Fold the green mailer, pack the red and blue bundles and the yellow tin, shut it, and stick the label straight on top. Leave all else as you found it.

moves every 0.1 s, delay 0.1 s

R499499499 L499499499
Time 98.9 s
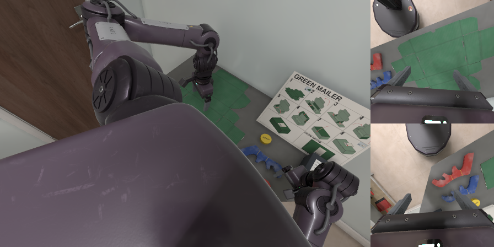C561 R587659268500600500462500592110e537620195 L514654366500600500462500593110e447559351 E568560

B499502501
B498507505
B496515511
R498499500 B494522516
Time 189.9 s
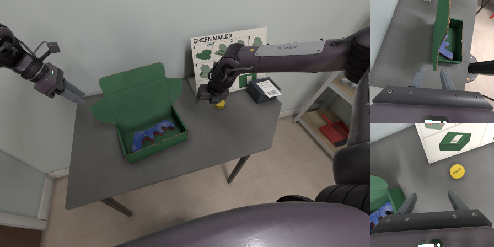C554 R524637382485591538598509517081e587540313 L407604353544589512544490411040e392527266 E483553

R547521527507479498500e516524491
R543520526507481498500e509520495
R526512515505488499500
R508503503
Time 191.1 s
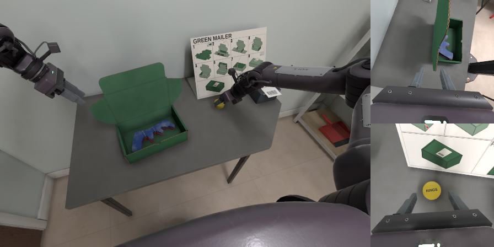C554 R544656400474587542585500552081e589556313 L407604353544589512544490411040e392527266 E483553

R496512504
R499504501
R499500499
hold
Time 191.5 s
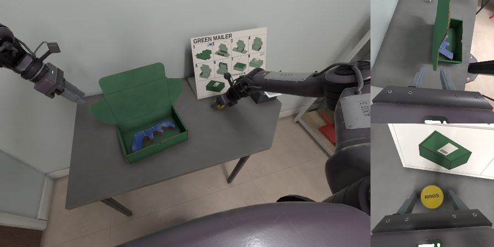C554 R542661402474587542585500552081e586558314 L407604353544589512544490411040e392527266 E483553

R500499499500500500460
R500499499500500500460
R500499499500500500460
R500499498500500500464
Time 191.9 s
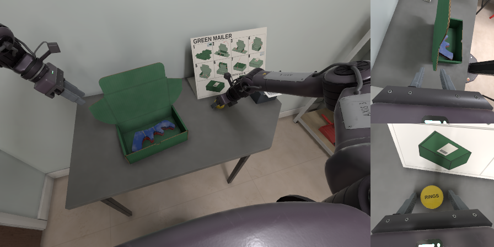C554 R542661403474587542585501552068e586558314 L407604353544589512544490411040e392527266 E483553

hold
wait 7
R499498499
R498498499
hold
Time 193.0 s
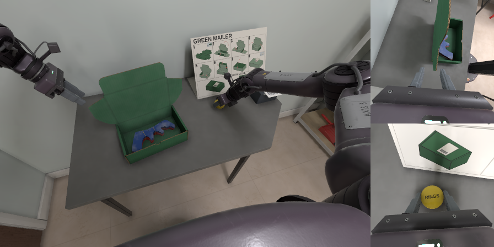C554 R542661402474587542585501552054e586558314 L407604353544589512544490411040e392527266 E483553

hold
hold
R500478498
R498459496
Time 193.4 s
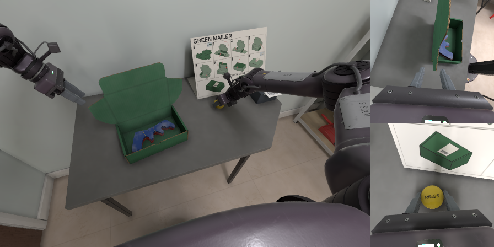C554 R542660402474587542585501552054e586558314 L407604353544589512544490411040e392527266 E483553

R490454488
R481461476
R470469465
R461476457e505489496
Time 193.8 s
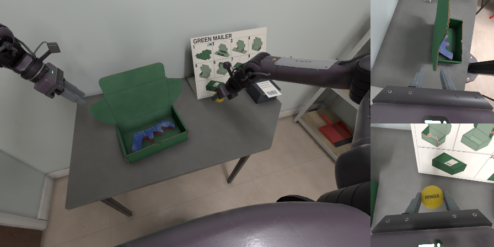C554 R534641393474587543585501552054e595549309 L407604353544589512544490411040e392527266 E483553

R455482456e496491503
R451486459e487492509
R447490462
R445494465
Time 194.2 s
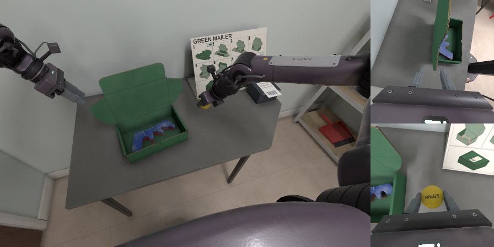C554 R513635375474587542586500552054e591545311 L407604353544589512544490411040e392527266 E483553

R444496469
R444498472
R446499476e453500520
R446499479e450501517
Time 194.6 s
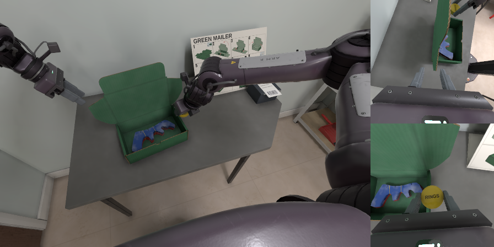C554 R488634363474587542586500552054e575545320 L407604353544589512544490411040e393527266 E483553

R447500479e448503514
R447500479e446503510
R447500480e447504505
R451500481e450507502
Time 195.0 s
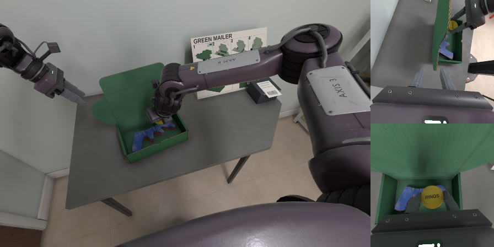C554 R464634355474587542586500552054e552545324 L407604353544589512544490411040e393526266 E483553

R471499488
R492499495
R502499500
hold
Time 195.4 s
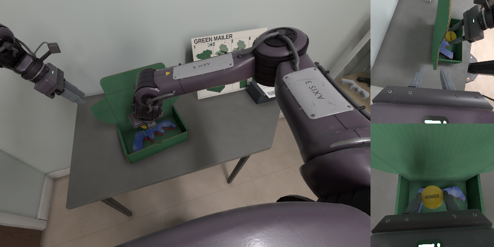C554 R457635352474587542586500552054e545547324 L408604353544589512544490411040e393527266 E483553

R502501500
R500510500
R499519500
R500523499
